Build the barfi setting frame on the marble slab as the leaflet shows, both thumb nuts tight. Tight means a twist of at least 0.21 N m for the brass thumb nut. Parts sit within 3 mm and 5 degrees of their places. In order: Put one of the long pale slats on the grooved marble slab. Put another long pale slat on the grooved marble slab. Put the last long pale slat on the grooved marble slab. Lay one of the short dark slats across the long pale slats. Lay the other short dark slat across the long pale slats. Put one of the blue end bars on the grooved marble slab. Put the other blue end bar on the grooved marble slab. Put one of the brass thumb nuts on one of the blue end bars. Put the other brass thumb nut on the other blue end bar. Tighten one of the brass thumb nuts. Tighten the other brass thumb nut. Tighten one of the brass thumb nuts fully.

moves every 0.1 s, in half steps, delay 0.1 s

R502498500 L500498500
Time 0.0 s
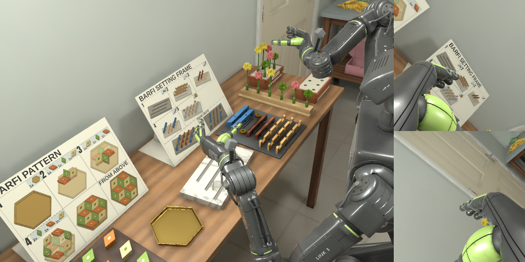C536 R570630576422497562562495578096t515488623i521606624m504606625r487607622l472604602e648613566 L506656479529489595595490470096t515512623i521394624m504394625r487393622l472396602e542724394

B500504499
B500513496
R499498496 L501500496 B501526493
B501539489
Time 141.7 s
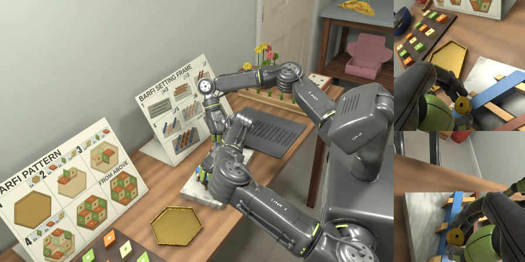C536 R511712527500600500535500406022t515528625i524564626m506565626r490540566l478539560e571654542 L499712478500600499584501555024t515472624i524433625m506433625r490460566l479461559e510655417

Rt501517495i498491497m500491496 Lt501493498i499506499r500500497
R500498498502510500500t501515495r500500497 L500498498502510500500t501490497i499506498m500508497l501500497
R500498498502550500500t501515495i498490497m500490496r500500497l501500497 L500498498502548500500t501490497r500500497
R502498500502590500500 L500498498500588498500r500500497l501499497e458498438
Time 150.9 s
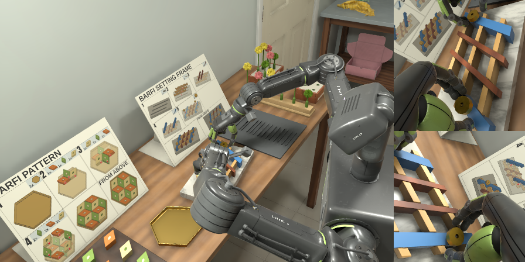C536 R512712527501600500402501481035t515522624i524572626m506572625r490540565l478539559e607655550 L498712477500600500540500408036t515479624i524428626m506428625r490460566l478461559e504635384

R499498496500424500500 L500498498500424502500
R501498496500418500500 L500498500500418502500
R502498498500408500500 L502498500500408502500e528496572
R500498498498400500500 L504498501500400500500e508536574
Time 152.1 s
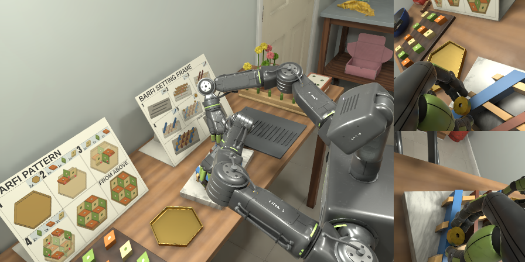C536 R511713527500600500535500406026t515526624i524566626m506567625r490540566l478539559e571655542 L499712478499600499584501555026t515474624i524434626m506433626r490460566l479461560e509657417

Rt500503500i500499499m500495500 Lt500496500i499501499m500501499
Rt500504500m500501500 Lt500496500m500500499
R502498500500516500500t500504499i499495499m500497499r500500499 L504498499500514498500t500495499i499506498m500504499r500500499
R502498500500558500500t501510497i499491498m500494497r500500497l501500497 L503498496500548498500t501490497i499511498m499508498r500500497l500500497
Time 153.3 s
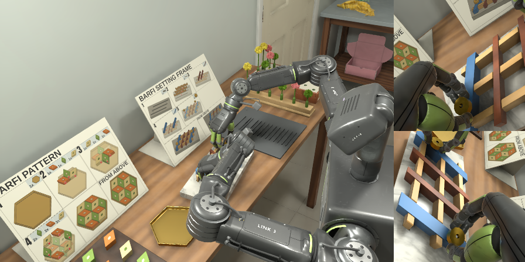C536 R511713527501600500413501450020t515529624i524563625m506564625r490540559l479540554e605651549 L498712478499600500582500443019t516471624i525438626m506436625r491460560l479460554e494660389

R502494498502570502500 L501498496502560498500
R502494498502566502500e497430469 L501496496500556500500e490514464
R502494498502566500500t501514496r500501499l500501498 L499496496500554500500r499499498l500499499
R502494498502566500500e475440465 L499498496500554498500
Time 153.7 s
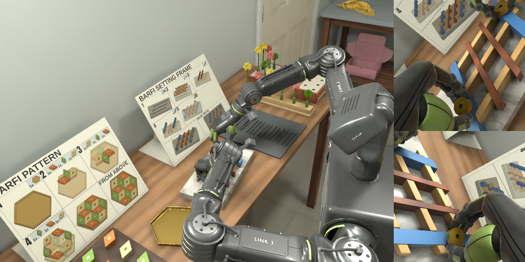C536 R511713527500600500400500499020t516529624i524563625m507564625r490541557l478541552e605637543 L498712478499600500550500413019t515471624i525438626m506436625r491459557l479460552e492664381

R502496498502566500500e476478486 L499498496500554498500
R502494498502564500500r499501499e473504502 L498496498500554500500
R503494496500574500500e457492493 L498496498500562500500r500498499l500499499
R503496496500588500500 L498498498500574498500
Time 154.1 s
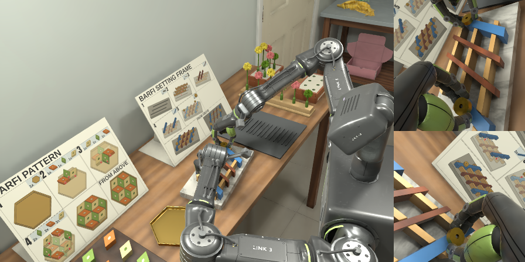C536 R512713526501600499411501546020t516529624i524563625m506564625r490542556l478542551e598634540 L498712478499600500511500401019t515471624i525438626m506436625r490458556l478459552e491669378

R501496496502598500500e414480471 L498498498502584498500
R499496496502606500500e407514486 L498498498502590498500e505530543
R499496496500610502500e406532492 L498498500500592500500
R501496496500608502500e410524479 L498496500500592500500
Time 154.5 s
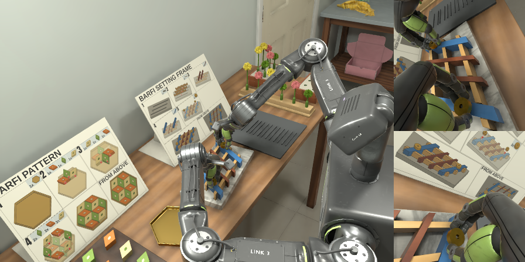C536 R511713526500600500467500594020t515529624i524563625m506564625r490542556l478542551e579635536 L498712478500600500451500413019t515472624i525439626m506437625r490457555l478458551e492675386

R501496496500588500500 L498496500502576498500
R499496494500546498500 L498496498502540498500
L500496498500512500500
hold
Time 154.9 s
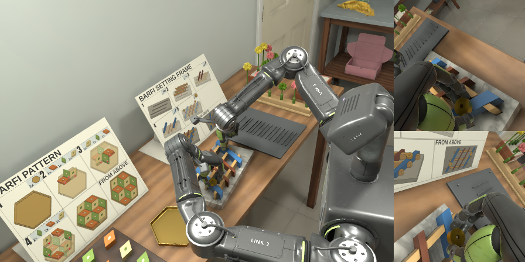C536 R511713526500600500516500599020t514529624i524563625m506565625r490542556l478542551e570636532 L498713477501600501419501441019t516472624i525439626m506437625r490457555l478458551e495677395

R501496496500500500500
hold
Lt498483495m500506498
Rt502508498i499495499m500495498 L498498500500498500500t499490498i499506498m500503499
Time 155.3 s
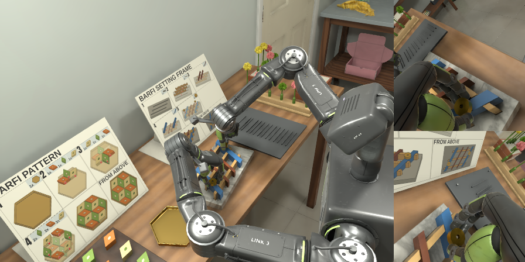C536 R511713526500600500517500599020t514529624i524563625m506564625r490542556l478542551e570636532 L498713477501600500419501442019t516472624i525439626m506437625r490457555l478458551e495677395

R501496494498494500500t500501500i500499500m500499500 L498498500500496500500t500499500i500501500m500501500
R501496496498474500500t500498500i500502500m500502500 L496498497500478502500t501502500i500498500m500498500
R501496496498434500500t500496500i500503500m500503500 L496498497500444502500t500504500i500496500m500496500
R502496498498404500500t500493500i500508500m500506500r500499502l500499501e581518548 L499498496500418500500t500508500i500488499m500492500r500501502l500501501e482484430
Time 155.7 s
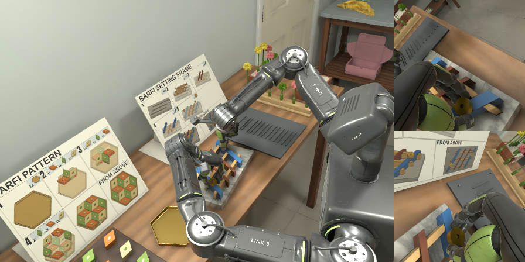C536 R511713526500600500503500600023t514528624i525565626m506566625r490542556l478542551e575636535 L498712478500600500426500433023t516473624i525436627m507435626r490457555l478458551e493677390

R504496499500394500500t500493500i499508500m500506500r500499504l500499504 L501498496500410500500t499506500i500489498m500492499r500502504l500502504
R504498501500396502500t501496501m500504500l501498506 L502498498500410500500t499503500i498491498m500495500r500504505l501502506
R504498501500398500500i499501500m500501500r500499507 L504498499500414500500i498499500m500499500r500502506l501501503
R504498501500402500500l500500502 L503496496502418500500i499502500l500500502
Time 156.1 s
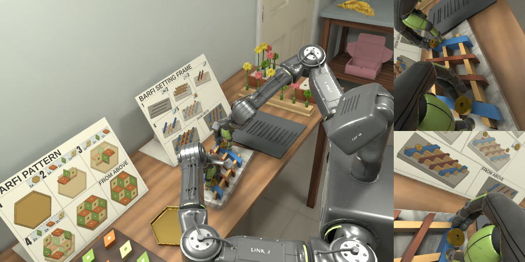C536 R511712526501600500432501574037t514521624i524573626m507572625r490541560l478540555e595644545 L498713477500600500483500402038t515479624i524425625m507427625r490460560l478460555e491669379

R502498500500412500500t500501500r500499505l500500502e570532518 L501496496502426500500t500499500r500501503l500500502
R502498500498418500500e552516507 L500498498500430500500i500502500r500500502e504478511
R500496498498422500500 L502498498500432500500r500500502
R500498500498426502500l501500502 L502498498500436500500l500500502
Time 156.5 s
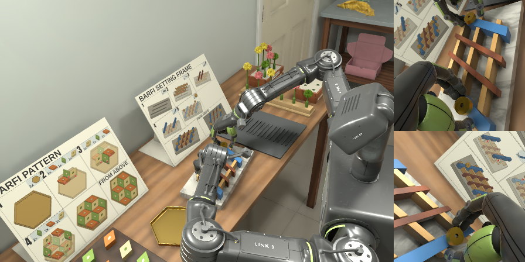C536 R512712527501600500402501517035t515522625i523572626m507572625r490540566l478540558e606649548 L498712477499600500536500407036t515478624i524428625m507428625r490460564l478460557e492663380

R500500500500426502500 L502498498500436500500r500500502
R500498500500424500500 L502498498500436500500
R500498498500424500500 L502496498500438500500l501501501
R501498496500422500500 L502498498500436500500
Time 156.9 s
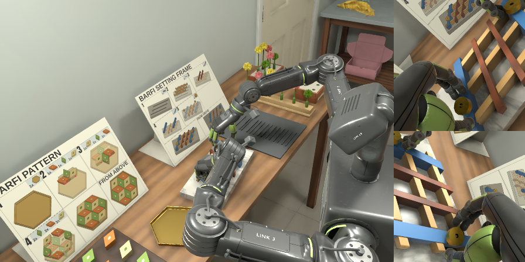C536 R511712527501600500407501463035t515522625i523572626m507572625r490540566l479540559e605655550 L498712478500600500575500433036t515478624i524428625m507428625r490460566l478460559e495659388

R501498496500414500500 L502500498500428502500
R500498498500404500500 L502498498500420502500e530486572
R500498498498398500500 L502496498500414500500
R501498496498394500500 L502498500500412500500
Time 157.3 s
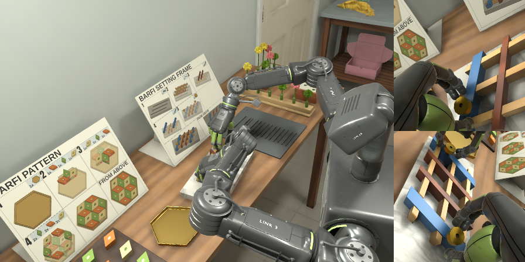C536 R512713527501600501449501414035t515522625i523572626m507572625r490540566l479540559e592656549 L498712478499600500599501483036t515478624i524428625m507428625r490460566l479461560e500657402

R499498496500392500500 L504500501498410500500e542506576
R498498498500394500500t500503500i500496500m500497500e401494465 L504500499498412500500t500498500i500502500m500503500e546502573
R500498498500420500500t500506500i500493500m500495500 L504498499500434502500t500495500i500505500m500505500
R502498498500458500500m500495500 L502498498500464500500m500505500
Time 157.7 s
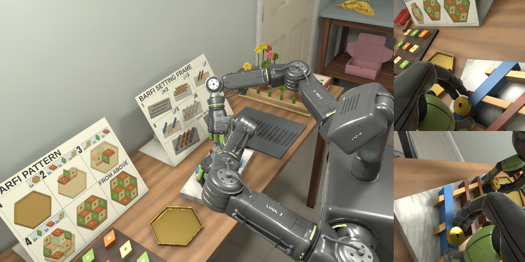C536 R511713527500600500523500403032t515523625i523570626m507571625r490540566l479540559e573655543 L499712478500600500589501546034t515477624i524429625m507429625r490460566l479461560e508658416

R502498498502484500500t500505500i500493500m500495500 L502496498500486500500t500495500i500505500m500505500
R502498498t500505500i500499499m500495500 Lt500496500i500505500m500505500
Rt500505500i500499499m500495500 Lt500496500i500505500m500501500
Rt500502500i500495499m500499500 Lt500496500i500500499
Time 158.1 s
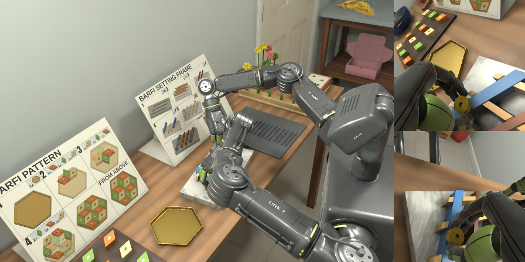C536 R511713527500600500535500406022t515529625i524566626m507565626r490540566l479540559e571655542 L499712478499600499583501555023t515472624i524434626m507434626r490460566l479461560e509658417

Rt501512496i499489498m499494497r500501498l500500499 Lt500498499i500502499m500503498
Rt502520493i498485496m499490495r500500497l500500497 Lt501486495i499508497m499510496r500499498l500500498
Rt503527489i497482494m499487494 Lt502475491i498515496m499516494r500500497
Rt504529488i497481493m500486494r500500497 Lt503470488i497518495m499518493l501500497
Rt504530487i497480493m500486494r500500497l501501498 L502498498i497516495r500500497
Rl501501498 Lr500500497l501499497
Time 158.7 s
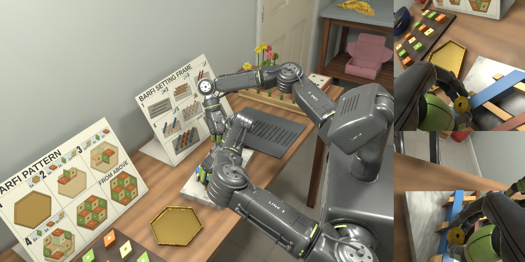C536 R511713527500600500535500406018t515531624i524565626m506563625r490540561l479540556e571655542 L499712478499600499584501555018t516469624i524436625m506435625r490460563l479461557e509658417

Rr500500497l501501498 Lr500500497
Rl500500498 Lr500500497l500500498
R502498498500508500500r500501497l500500498 L502498498500506500500r500500497l500500498
R502498498500536500500 L503498496500526500500
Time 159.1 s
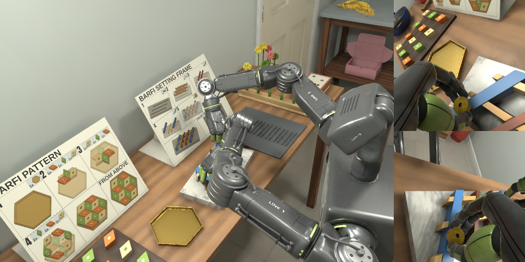C536 R511713527500600500533500405018t514531624i525565626m506563625r490540559l479541553e572655542 L499712478499600499584501554018t516469624i523436625m506435625r490460560l479460554e509658417

R502498498502562500500r500501498l500501498 L503498496500546498500r500499498l500499498
R502496498502574500500 L503498496500554498500e476484459
R502496498502576500500 L501498496500556500500
R502496498500576502500t509530487r500501499 L501498496500556500500t501471488r499499499l500499499
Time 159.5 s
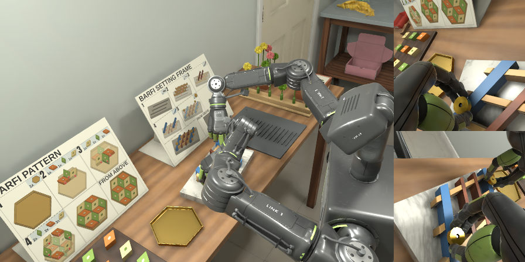C536 R511713527501600501483501401018t511531624i525564626m506564625r490541557l478542552e584654547 L499712478499600499598501519018t516469624i523436625m506436625r491460558l479459552e504655409

R500496498500574502500 L501498496500556498500
R500496498502574502500 L501498496502554498500e473512455
R502496498502576500500t509530487r500501499l500500499 L501498496502554500500m500515493r500499499l500499499e473522455
R502496498502576500500e555486499 L499498496500554500500
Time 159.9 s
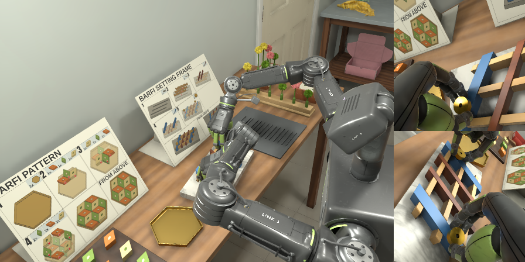C536 R511713527501600500434501425018t512531624i525564626m507564625r490542556l478542551e598654549 L499712478499600500598501478018t517469624i523436625m506436625r490459557l478458551e499657399

R500496498500566502500 L498498498500548500500
R500494498500536502500 L500498498502528500500t499471488r500498499
R500494498500512500500t510530487
hold
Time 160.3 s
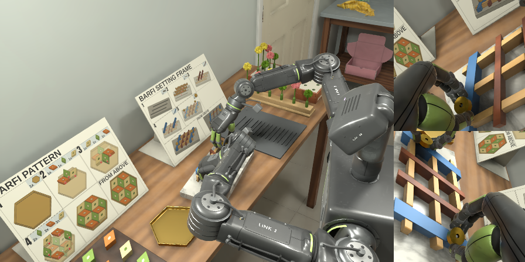C536 R511713527500600499415500448018t512531624i525563626m507564625r490542556l478542551e604652549 L498712478499600500590501457018t518470624i523436625m507437625r490457556l478458551e496659394

Lt497470487m499514494
R500496498502508500500 L500498498500508500500
R500496498502536500500t511530487i496481493 L500498498500534500500
R503494496502552500500 L500498498500550500500
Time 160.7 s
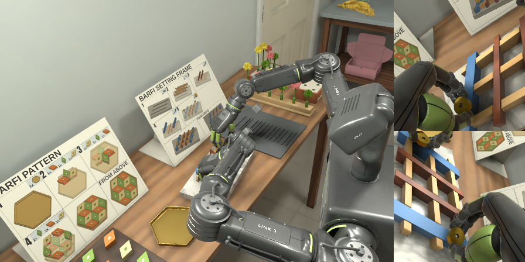C536 R511713527500600500409500458018t513531624i525563626m507563625r490542556l478542551e605650548 L498712478499600500585501448018t518470624i523436625m506437625r490457556l478458551e495659391

R501494496502534500500 L500498498500536500500
R500496498500512500500 Lt496471487
Rt513531487
L500498498
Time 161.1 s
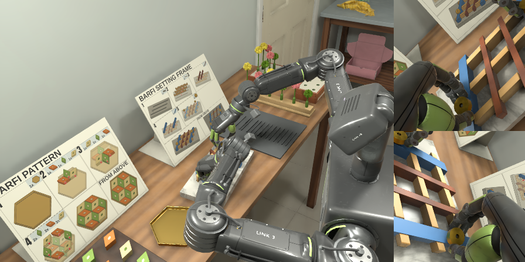C536 R511713527500600500404500472018t512531624i525563626m507563625r490542556l478542551e606647547 L498712478499600500576501435018t518470624i523436625m506437625r490457556l478458551e494661388

Lt494470488i499515495m500512495
hold
R502494498t514531486m499486493
hold
hold
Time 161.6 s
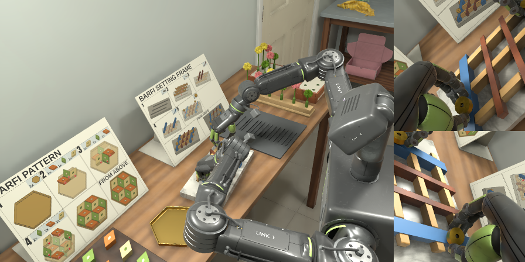C536 R511713527500600500404500471018t513531624i525563626m507563625r490542556l478542551e606648547 L498712477499600500576501435017t510469623i524437625m507438625r490457556l478458551e494661388

R503494496500524500500 L504498501500494500500t503474490i498513496m499510496
R503494496502546500500 L504498501500490500500t501488496i499506498m500505498
R503494496502556500500 L504498499502488498500t501500500i500499500m500499500
R503494496500552500500 L502498498502488498500t501503500i500497500m500497500
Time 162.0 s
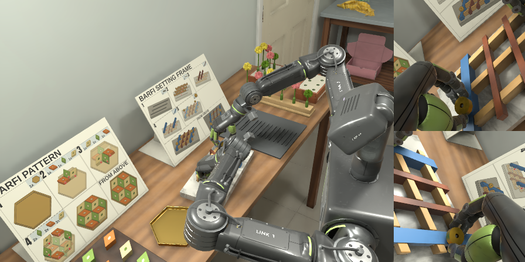C536 R512713527500600500400500497018t513531624i525563626m507563625r490542556l478542551e606639544 L498712477499600500580501440018t509470623i524436625m507437625r490457556l478458551e494661389

R503494496500534500500t515531486i496480492m499486494 L504498499500492500500t501504500i500495500m500496500
Lt503513500i500487500m500487500r500501502l500501501
Lt504513501i500489500m500486500r500502506l501502505
Lt504509501i499493500m500490500r500502504l500502504
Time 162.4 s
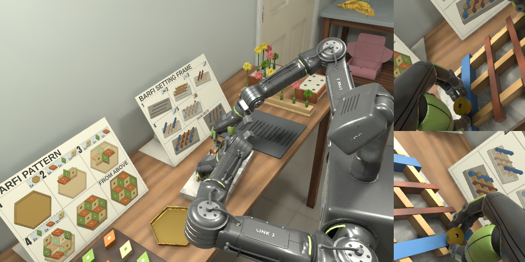C536 R512713527500600499401500511017t512531624i526563626m507564625r490542556l478542551e604634541 L498712478499600500582501443040t512480624i525426625m507426625r490458558l478459552e495660390

Rt517531486i494480492 Li499498500m500497500r500503504l501502506
Lt502499500m500501500r500502504
L501496496t501499500l501501504
L499496494
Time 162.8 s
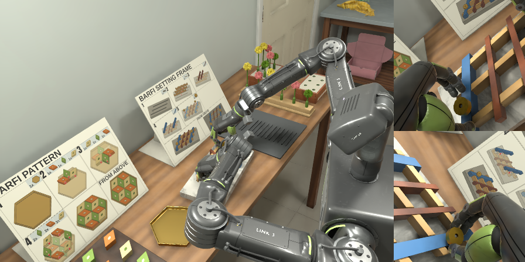C536 R512713527500600500401500511018t512531624i523564626m506563625r490542556l478542551e604634541 L498712478500600500582500443045t515483624i524424625m507423625r490461563l479461558e495660390

Rt518532485 Lr500500502
hold
L502498498
Lr500499501
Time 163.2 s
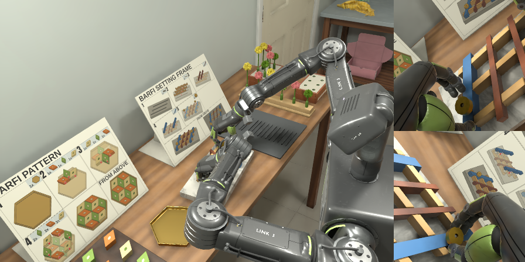C536 R512713527500600500401500511018t513531624i523564626m506563625r490542556l478542551e604634541 L498712477499600500582501443044t515483624i524424625m507423625r490461565l479461559e495660389

R503494494500514500500
R503494494500532500500
R501494494502534500500
hold
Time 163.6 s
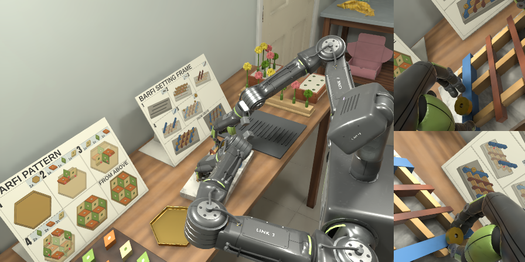C536 R512713527500600500403500526018t513531624i523564626m506562624r490542556l478542551e602630538 L498712477499600500582500443044t515483624i524424625m507423625r490460566l479461559e495660389

hold
Rm499489495
hold
R501494494500498500500t510517495i498489497m500495498 Lt501497500i500501500m500501500
R501496494498488500500t500499500i500499500m501501500 Lt501492499i500503500m500503499r500500498l500500499
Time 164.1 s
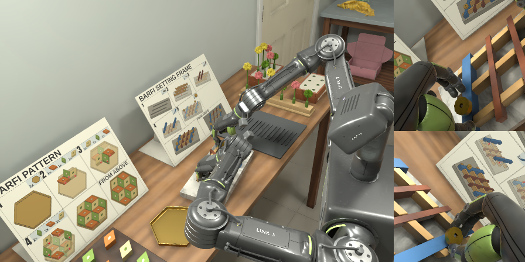C536 R512713527500600500404500527017t513531624i523565626m505560624r490542556l478542551e602630538 L498712477499600500582500443044t515483624i524424625m507424625r490460566l479461559e495660389

R501496494498482500500t500498500i500502500m501503500 Lt500497500i500501500m500501500r499500500l500499500
R501496494500478498500t500496500i500504500m501505500 Lt500501500r500500501l500500501
R501496494500482498500t501490499i499510499m501512500r500499502l500499501 Lr500500501l500500501
Rt502487500i500511499m501515500r500498506l501498505 Lt500503500
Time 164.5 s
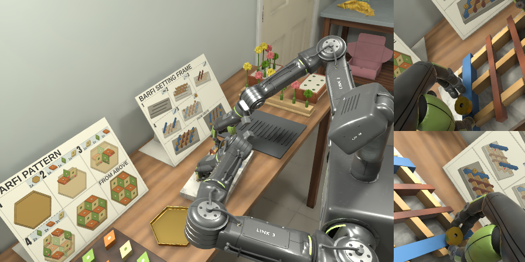C536 R512712527500600500401500514024t512527624i523568626m506565624r490542556l478542551e603633540 L498712477499600500582501443040t515480624i524425625m507425625r490460566l479461560e495660389

R503498496500498500500t502490500i500507499m500511501r500499505l500499504
R502498498t502496501i501502500m500504501r500499503l501498504
Rt501501500i500499500m500499501r500500502l501499504
Rr500500502l501499504
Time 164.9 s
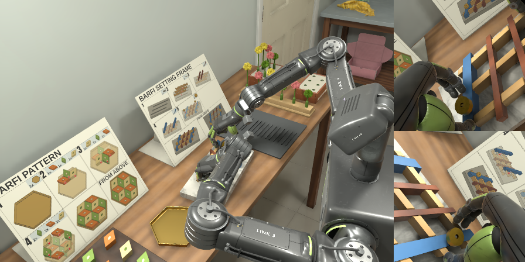C536 R512712526500600500401500512045t515517624i524576625m506577625r490541561l478539555e604633540 L498712477499600500582501443042t515482624i524425625m507425625r490460566l479461560e495660390

Ri500499500r500500502l500501503
R503500496r500500502l500500502 L502498498
Rr500500502l500500501
Rr500500502
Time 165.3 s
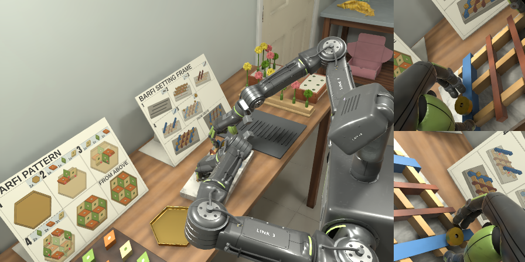C536 R512712526500600500401500512043t515518624i524575625m507576625r490541564l479539559e604633540 L498712477499600500582501443042t515482624i524425625m507425625r490460566l479461560e495660390

Rr500500502 L500498498
hold
Rt500503500i500497500m500497500 L500498498500498500500
R500498498500498500500t501507499i500496499m500496499 L502498498500496500500t500492499i500504499m500504499r500500499l500500499
R500498498500490500500t500503500i500497500m500497500 L502498498500490500500t500497500i500503500m500503500r499500500l501500500
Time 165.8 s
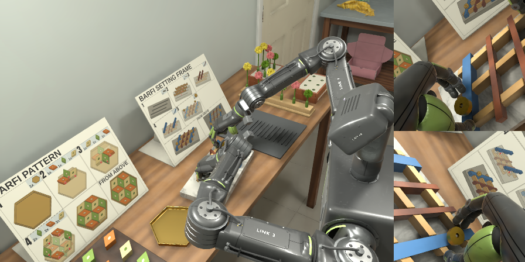C536 R512713526500600500401500511038t515521624i524573625m507574625r490541566l479539559e604634540 L498712478500600500583500444040t515481624i524425625m507425625r490460566l479461560e495660390

R500498498500470500500t500507499i500496499m500496499r500500499 L502498498500466500500t500491499i500504500m500504499r500500499l500500499
R502498498500450500500t500498500i500501500m500500501r500499500e520568538 L502498498500442500500t501482496i499509499m499508498r500500497l500500498e520486552
R502498500500438500500t500507499i500497500m500496499r500500499l500500499 L504498501500428502500t500496500i500502500m500502500r501500500l500500499
R502498500500430500500t500497501i500501501m500501500r500500501l500500501 L502498500500420502500t500506501i500498500m500498501r500500501l500500501
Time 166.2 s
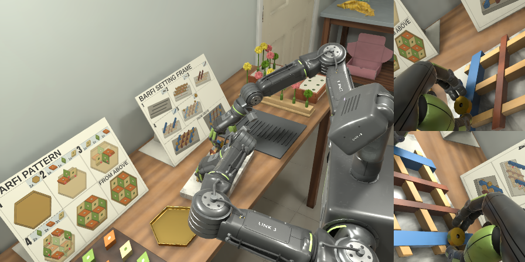C536 R512713527501600500402501479032t515524623i524571625m507571625r490540565l479539559e606645547 L499712478500600500598500478023t515470623i523433625m506432624r490460564l478461558e498659400

R500498498500426500500 L500498498500414500500t500510502i501495501
R498498498500422500500l500500501 L500498498500410500500t500508501e540510574
R499496496500422500500i500501500 L502498498500412502500t500496500i500504500m500504500
R501496496500444502500 L502498498498438502500i500505500e534506550
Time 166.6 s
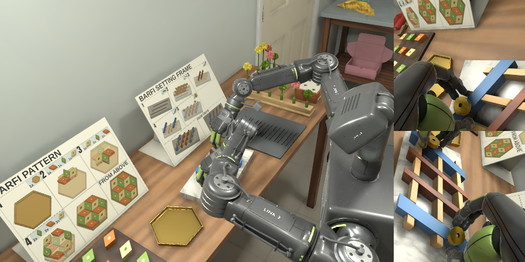C536 R512713527501600500428501430034t515522624i524571626m507572625r490540566l478539560e600652549 L499712478500600500590500543035t515478624i524429625m506429625r490460566l478461560e506661414

R503498496500470502500 L502498498498468500500i500505500
Lt500496500i500505500m500504500
R500496498500498500500 Lt500497500i500505500m500499500
Lt500497500i499500500
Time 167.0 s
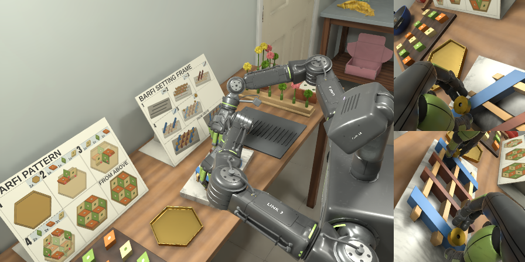C536 R512713527500600500438500421035t515522624i524572626m507572625r490540566l478539560e598653549 L499712478500600499583501555023t515471624i524434626m506432625r490460566l478461560e508661417

Lt500496500i500499500m500499500e504494503
Lt500496499i499505499m500503499
Lt501485495i499512497m499509497r500500498l501500498
Rt500495500i500504500m500505500 L501500496502504500500t503475490i498518495m499514495r500500497
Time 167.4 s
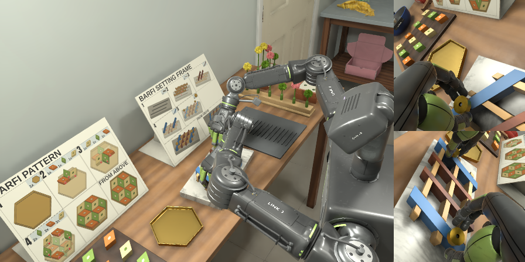C536 R512713527500600500438500422035t515522624i524572626m507572625r490540566l478539560e597653549 L499712478500600499584501555021t515469624i524434626m506432625r490460565l478461559e508660417

L501498496502522500500t502480493i498514496m499511497l501499497
Ri500504500 L501498496500544500500t502478492i497514496m500510497r500500497
L501498496500554500500t501480493i497512496m500509497r500500497l501500497
L501498496500556500500t500478492i498513496l500500498
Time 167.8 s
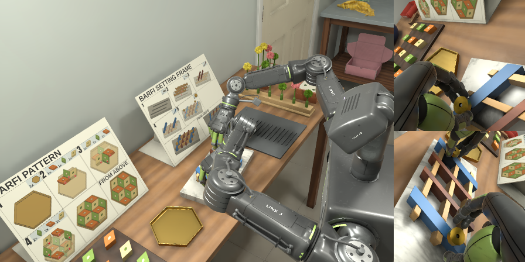C536 R512713527500600500438500422044t515518624i524576626m507577625r490540566l478539560e597653549 L499712478499600500595501531018t518469624i523436626m505435624r490460562l479460556e505659412

L501498496500556498500t498475490i498515495m500509496r500500497l500500498e479488458
L501498496500552498500t497472488i498517494m500510496l500500498
L501498496500534500500t495471488r500499497l500499498
Lt492471487i498518493l500499498
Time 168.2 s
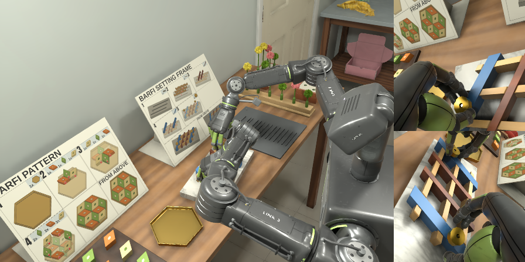C536 R512713527500600500438500422044t515517624i524576626m507577625r490540566l478539560e597653549 L498712478499600500600501497016t523468624i523436626m505438624r490460559l479460553e501657404

Ll500499498
Lt490472487r500499498
Rt500501500i500499500m500499500 Lt496480492i499514495m501506497r500499499
L500498498500492500500t497493498i500505499m500502499
L500498498500482500500t500501500i500499500m500499500r500501501l500500501
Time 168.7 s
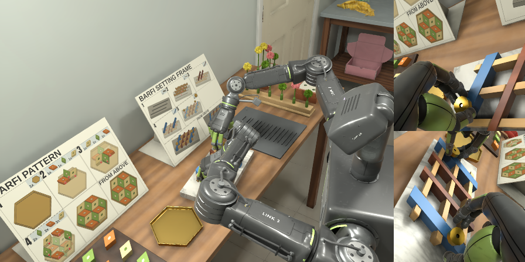C536 R512713527500600500438500422044t515518624i524576626m507576625r490540566l478539560e597653549 L498712478499600499600501497016t524468623i524436625m505438624r490459557l478459551e501657404

L502498500502478500500t499503500i499496500m500497500
L502498498500480500500t500504500i499495500m500495500
L500498498500488500500t496513501i500489500m500487501r500500502l501502502
L500498498t494511501i500488500m501487501r499499505l501502503
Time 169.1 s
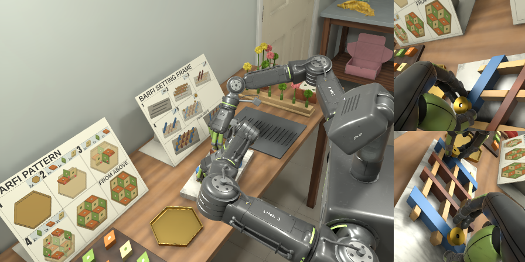C536 R512713527500600500438500422043t515518624i524576626m507576625r490540566l478539560e597653549 L499712478499600499599501512024t523472624i523431625m505433624r491460558l478459552e503658408

Lt493508501i501492500m501493501l501501506
Lt495503500i500498500r500500503
Rt500503500i500497500m500497500 Lt496498500i500505500m501504500r500501505l500500504
R503498496500498500500t500508499i500496499r500500499l501500499 L502498498500498500500i500505500
